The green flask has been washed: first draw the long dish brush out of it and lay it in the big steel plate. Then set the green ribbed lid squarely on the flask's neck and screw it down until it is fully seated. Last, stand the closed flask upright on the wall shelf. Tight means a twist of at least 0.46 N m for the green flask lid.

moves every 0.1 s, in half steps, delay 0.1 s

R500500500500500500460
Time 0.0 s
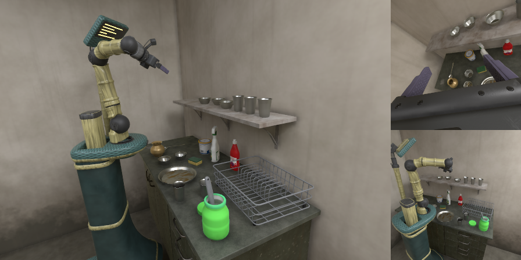C515 R449490542544544578571536440110e364470546

R506510491498504504460
R513528476494508509460
R522550462489512515480
R532568448485518520500
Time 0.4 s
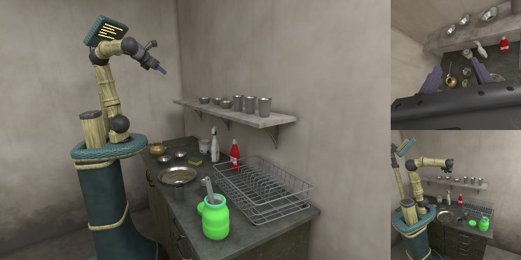C515 R451494538545548575567538436060e366470546

R536578440483524522500
R537580437483526522500
R536580436482526520500
R537580435482528520500
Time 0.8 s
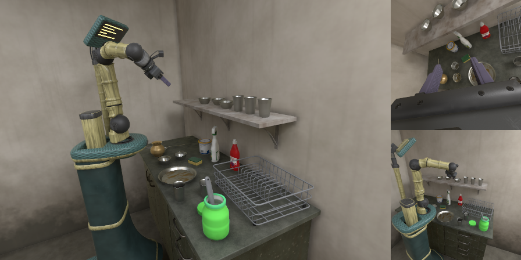C515 R459510526548563561548539422060e373469544

R538578436483528517500
R537578437483530517500
R534578437483530514500
R536578436482532513500
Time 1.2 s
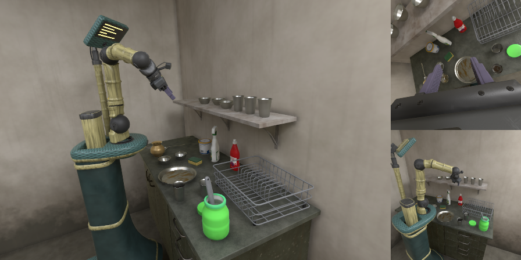C515 R467528512549576542525533409060e382469542

R536576436484532512500
R536576436483532510500
R537578435483534507500
R537576435482534505500
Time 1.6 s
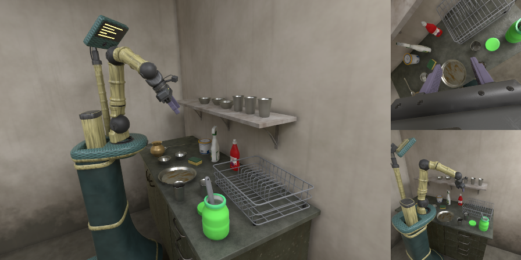C515 R474544498550584520501523403060e391470539

R536574436482534503500
R536576436484534502500
R536574436483534500500
R536574433483534497500
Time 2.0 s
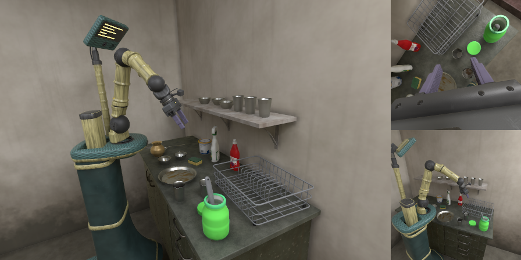C515 R483563482550586494473509404060e407474535

R537572435482534495500
R536572436484534494500
R533566443485532493500
R528556449487526492500
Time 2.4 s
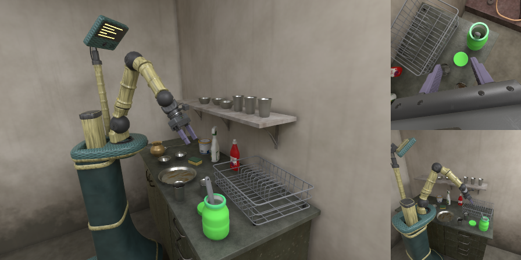C515 R490576470549583475453501412060e418479531

R525546456487522492500
R518540463490518492500
R514534471493516493500
R513524474494512495500
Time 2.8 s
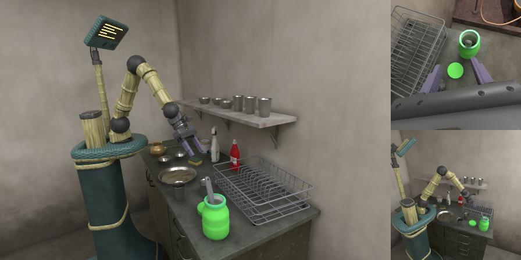C515 R495588460547578459439496421060e422486515

R515520477494510495500
R516522481494510495500
R515526477493512493500
R517536466491516491500
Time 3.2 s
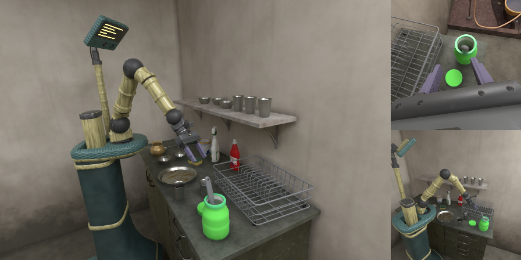C515 R498593455547574451432495427060e423491504

R523542459490518490500
R520538466490516490500
R514526478493510493500
R505512489
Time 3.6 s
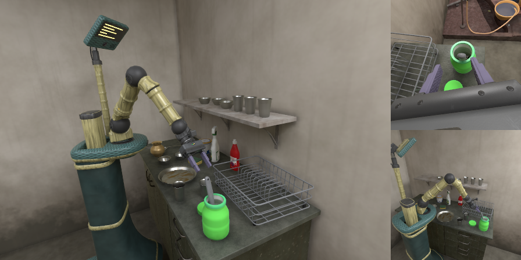C515 R502601448545568442424495435060e428500496

R500502497499502498500
hold
hold
R495496496495500496500
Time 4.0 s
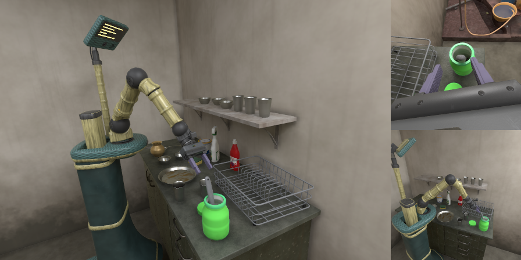C515 R502601447545567441423495436060e429501495

R490494490491500491500
R495508479490500490500
R505526469491500491500
R514544468
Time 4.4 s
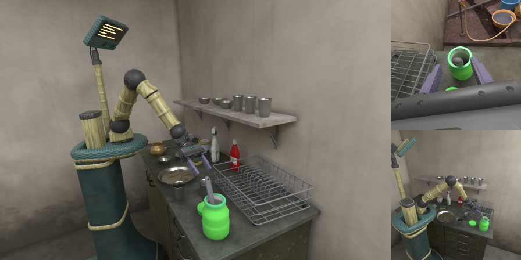C515 R501602444549561437423496436060e427503492

R521550471
R520550473499500498500
R520544476
R513534481
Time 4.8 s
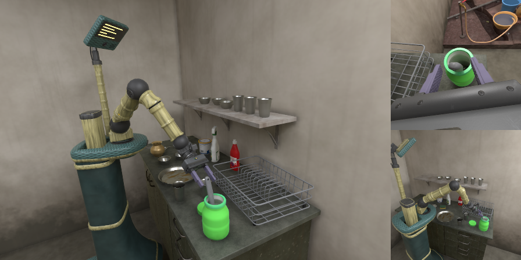C515 R506614437550559436423496436060e432516483

R510524486
R505512494
hold
hold
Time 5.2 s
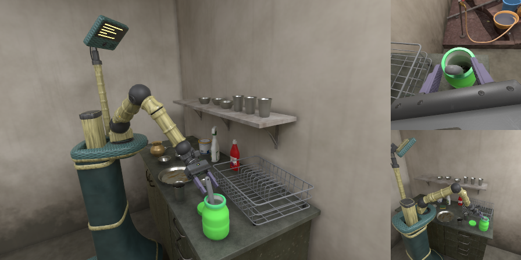C515 R507617435550559436423496436060e433519482

R498498501500500500460
R499498498500500500460
R499498498500500500460
R500500500500500500470
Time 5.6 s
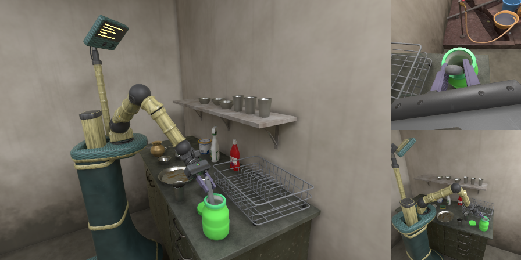C515 R507617435550559436423496436025e433519482

hold
hold
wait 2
R498478504
R495452506
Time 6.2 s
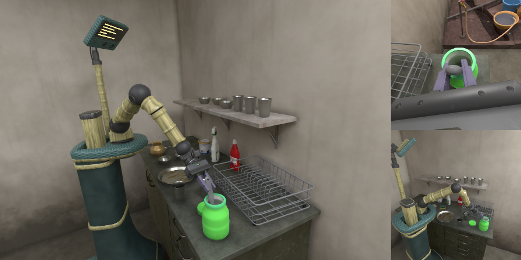C515 R507617435550559436423496436024e433519482

R492428510
R492414513
R494408512e479430554
R492406510
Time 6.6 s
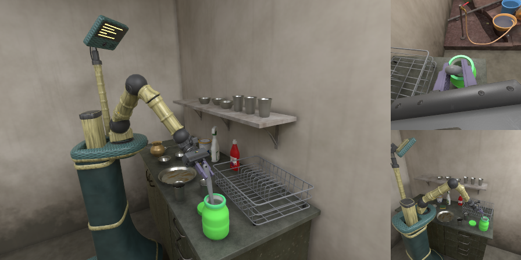C515 R505598438550559436423496436024e428504491

R494406509
R496404508
R496412505
R498422504
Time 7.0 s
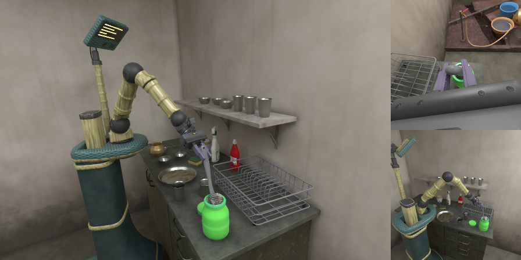C515 R504581440550559436423496436024e424494500

R498444501
R500462500
R500480500
R500494500
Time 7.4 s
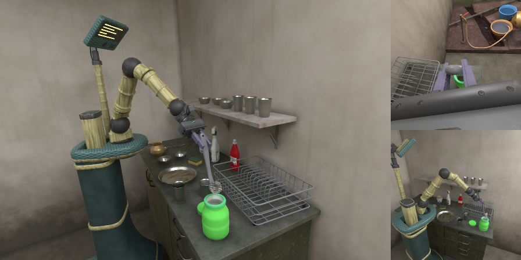C515 R504570440550559436423496436024e421488508

hold
hold
hold
R489500515508502497500
R478502535514504492500
